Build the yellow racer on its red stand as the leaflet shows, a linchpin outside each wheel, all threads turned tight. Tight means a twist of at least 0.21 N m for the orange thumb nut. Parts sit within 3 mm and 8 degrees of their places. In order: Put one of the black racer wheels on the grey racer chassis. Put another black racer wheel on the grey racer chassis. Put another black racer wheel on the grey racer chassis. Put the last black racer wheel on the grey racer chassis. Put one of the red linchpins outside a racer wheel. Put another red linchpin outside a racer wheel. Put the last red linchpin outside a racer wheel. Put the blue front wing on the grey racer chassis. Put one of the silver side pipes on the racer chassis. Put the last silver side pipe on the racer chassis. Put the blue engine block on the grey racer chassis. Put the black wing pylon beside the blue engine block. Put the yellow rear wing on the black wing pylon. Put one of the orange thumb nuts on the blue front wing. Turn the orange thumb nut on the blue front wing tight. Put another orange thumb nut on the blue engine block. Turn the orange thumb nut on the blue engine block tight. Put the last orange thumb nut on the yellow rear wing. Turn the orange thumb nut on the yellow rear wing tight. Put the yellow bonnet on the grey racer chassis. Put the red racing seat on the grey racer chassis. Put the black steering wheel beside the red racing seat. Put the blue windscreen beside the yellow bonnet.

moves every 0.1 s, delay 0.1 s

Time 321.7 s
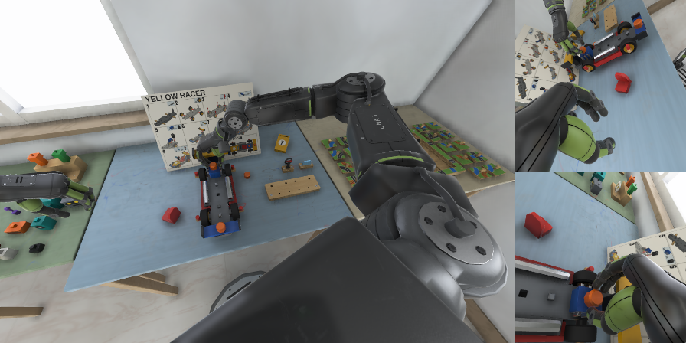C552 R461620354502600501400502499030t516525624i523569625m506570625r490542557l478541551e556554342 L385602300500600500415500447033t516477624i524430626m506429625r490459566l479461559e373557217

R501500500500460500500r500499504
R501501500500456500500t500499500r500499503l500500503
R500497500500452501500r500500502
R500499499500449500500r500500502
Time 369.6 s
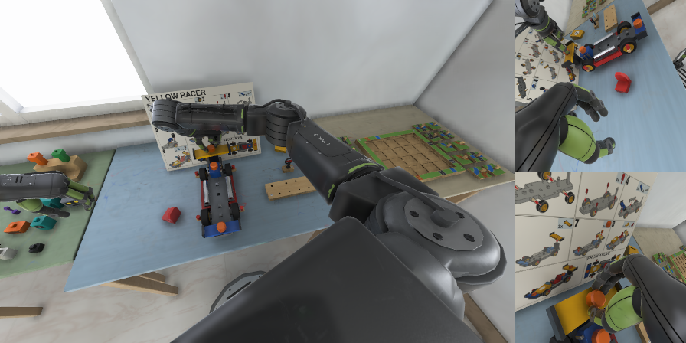C552 R457613368501600500555499584025t515527624i524567625m506568625r490542556l478542551e520565338 L385602300500600500415500447033t516477624i524430626m506429625r490459566l479461559e373556217

R502499499499460500500
R502499499499452500500t500498500m500502500r500499502l500499502
R502500499499449500500t500498500r500499504l501498503
R502500499500448500500i500501500l501498505e545496504
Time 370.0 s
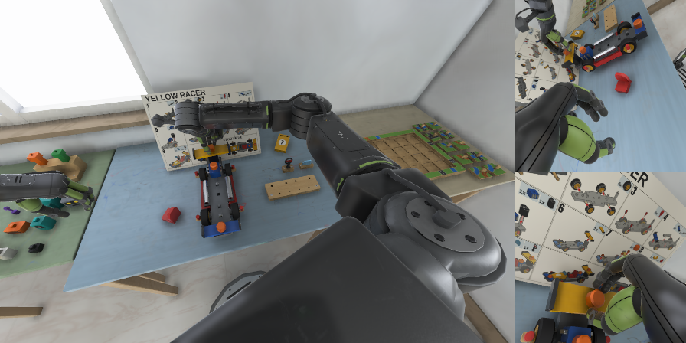C552 R457613369502600499489501599031t515524624i524570625m506571625r490541558l478540553e537562342 L385602300500600500415500447033t516477624i524430626m506429625r490459566l479461559e373556217

R502500499500448500500r500500506
R502499500499449501500
R502499500499453501500r500500504l500500502e524492500
R501497501500459502500
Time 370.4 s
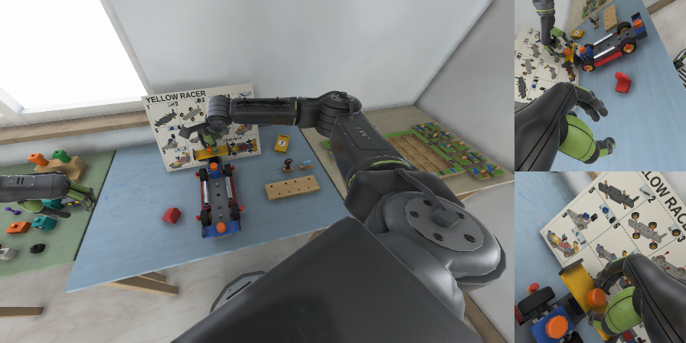C552 R458615369503600500423503564032t515524624i524570625m506571625r490540564l479539557e552560342 L385603300500600499415500447033t516477624i524430626m506429625r490459566l479461559e373557217

R501497501499462501500r500500502l500500502
R501498501499462501500
R500498501500463501500
R501499501500462500500
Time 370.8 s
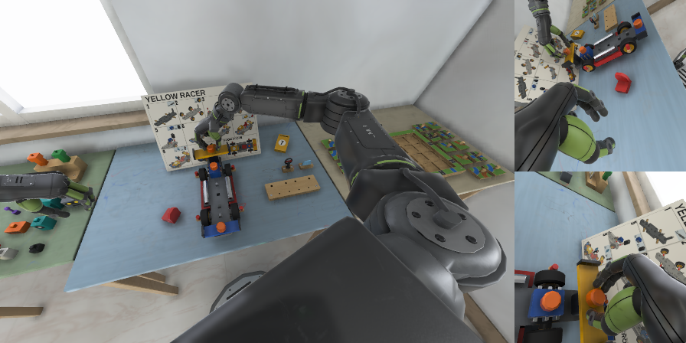C552 R458614369503600500401503511032t515523624i524570625m506571625r490540566l478539559e552561342 L385602300500600500415500447033t516477624i524430626m506429625r490459566l479461559e373556217

R501499500500459500500
R500499500500457501500t500503500i500497500m500497500
R501499500500459500500i500499500m500498500
R501499499500463500500t500502500i500497500m500497500l500500501
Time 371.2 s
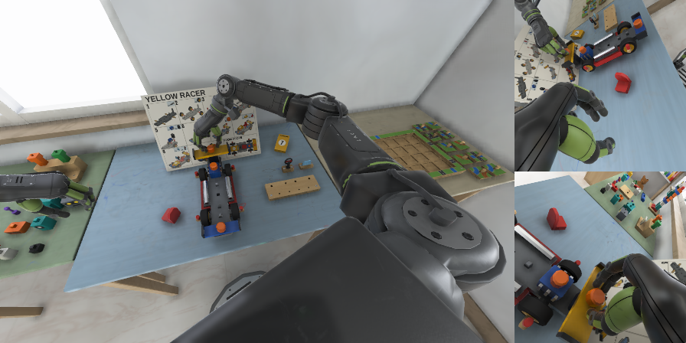C552 R458614369502600499413501450029t515526624i524569625m506569625r490540566l478539559e537564341 L385602300500600499415500447033t516477624i524430626m506429625r490459566l479461559e373556216

R501498499500476500500t500503500i499500500m501500500
Ri500501500
R502499499501499500500t500503500m500501500
Rt500498500i501500500m500499500l501500500
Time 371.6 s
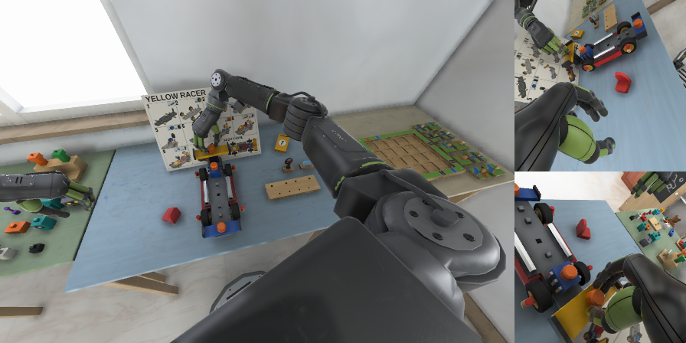C552 R458614369502600499426501433026t515528624i524570625m507569625r490540566l478539560e530564340 L385602300500600500415500447033t516477624i524430626m506429625r490459566l479461559e373556216

Rt500503499i500497499m499497499r500500499l501500499
Rt501509498i499494499m500494498r500500497l501500497
Rt501513497i499493499m500493498
R501499500500502500500t500506499i499497500m500496499r500500497l501500497
